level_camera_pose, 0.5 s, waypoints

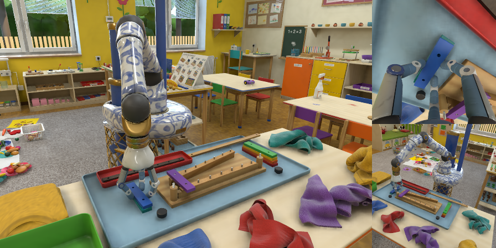R -128 438 636, -1 100 1, 84 0 54, 35, tips 0 -28 147, 19 12 147, -22 13 146. Base. Camera 466, 0 34 94, 100 -1 0
R468610409499600501584500554035t500500500i500500500m500500500 B500500500

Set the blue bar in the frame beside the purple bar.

R469603409499600501584500554018t500507498i497495497m504496498
